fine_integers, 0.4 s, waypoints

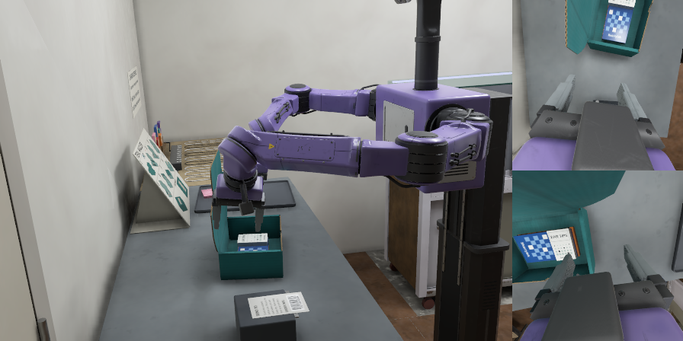R 526 -112 123, 16 -1 -99, -12 -99 -1, 94. L 616 259 204, 6 -42 -90, -98 14 -13, 80. Base. Camera 703 1281 624, -13 -95 -28, -99 15 -6
52592,-11232,12322,-31238,1867,-2596,9400,61611,25944,20418,18435,-21813,5395,8037,0,0,0

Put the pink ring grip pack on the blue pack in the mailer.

54408,-27950,12536,-31133,567,-4187,9400,61615,26001,20415,18445,-21815,5395,8037,4,0,0
